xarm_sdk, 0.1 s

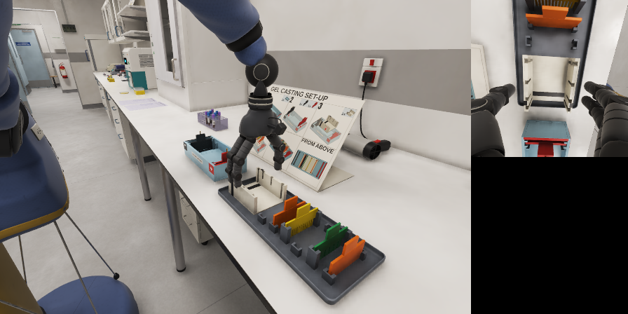R 605 -555 91, -1 0 -100, -99 13 1, 129, tips 0 -76 177, 15 75 178, -15 75 179. Base. Camera 199 -951 397, 58 70 -42, 77 -64 -1
arm.set_servo_cartesian([605.0, -554.5, 91.2, 179.6, -0.3, -97.4])
arm.set_gripper_position(719)
arm.move_thumb(0.0, -76.4, 176.6)
arm.move_index(15.2, 74.9, 178.5)
arm.move_middle(-15.2, 74.9, 178.5)
base.move(0.0, 0.0, 0.0)

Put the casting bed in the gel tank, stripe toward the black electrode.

arm.set_servo_cartesian([604.6, -554.7, 88.6, 179.6, -0.2, -97.4])
arm.set_gripper_position(720)
arm.move_thumb(0.0, -76.2, 176.5)
arm.move_index(15.2, 75.3, 178.4)
arm.move_middle(-15.2, 75.3, 178.4)
base.move(0.0, -0.1, 0.0)
